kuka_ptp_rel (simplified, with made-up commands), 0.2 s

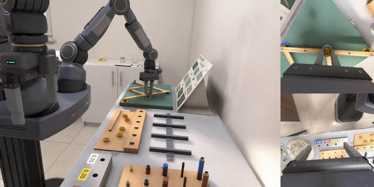R joints 16 -10 -15 113 -21 67 -25, 268 -421 255, 0 0 -100, 0 100 0, 110. L joints -8 41 -41 101 12 37 96, 442 365 60, 0 0 -100, -78 -63 0, 24. Torso joints 531. Base. Camera 543 -799 430, -12 94 -31, 99 14 4

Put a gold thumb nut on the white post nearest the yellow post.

L: PTP_REL {A1 3.50, A2 -1.74, A3 5.27, A4 0.04, A5 -6.40, A6 -0.50, A7 -17.00}
L: GRIP(0.5)
